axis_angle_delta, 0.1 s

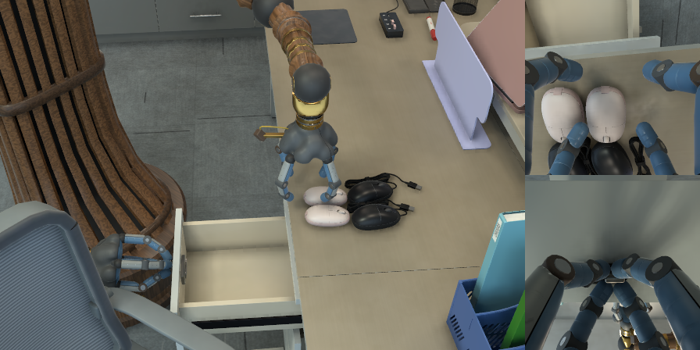R 574 -162 605, 70 69 -19, -40 60 69, 15, tips 0 -17 179, 15 -3 179, -1 17 178, -15 3 178. L 780 134 797, 0 0 -100, -100 9 0, 96, tips 0 58 179, 57 0 179, 0 -57 179, -57 0 179. Camera 1442 -749 1818, -50 55 -67, 75 66 -2

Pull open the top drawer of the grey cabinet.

right position: -0.3 -0.2 0.0; rotation: -0.77 0.63 0.13 0.1; gripper: 3.4; thumb: 0.0 -1.2 -0.1; index: 1.4 0.2 -0.1; middle: 0.1 1.2 0.0; ring: -1.4 -0.2 0.0
left position: -0.5 0.5 -0.7; rotation: -0.37 -0.84 0.41 0.1; gripper: 9.6; thumb: 0.0 -0.1 0.0; index: 0.0 0.0 0.0; middle: 0.0 0.0 0.0; ring: 0.0 0.0 0.0
